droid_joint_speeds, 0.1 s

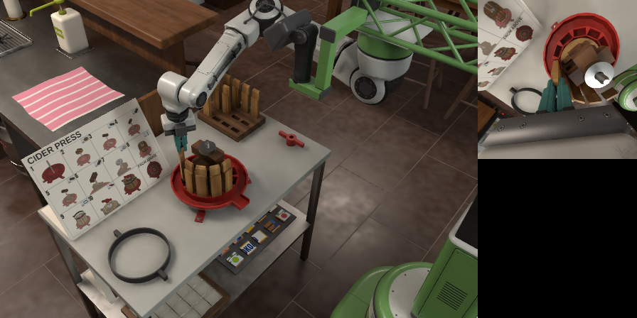R joints 0 103 -110 102 100 -68 -53, 758 350 229, 0 0 -100, -50 -87 0, 8. Torso joints 438. Base. Camera -80 1005 1172, 49 -54 -69, -74 -67 0

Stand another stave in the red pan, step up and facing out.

[-0.04, -0.08, -0.05, -0.02, -0.09, 0.04, 0.04, 1.00, -0.001, 0.000, 0.000, 0.00]
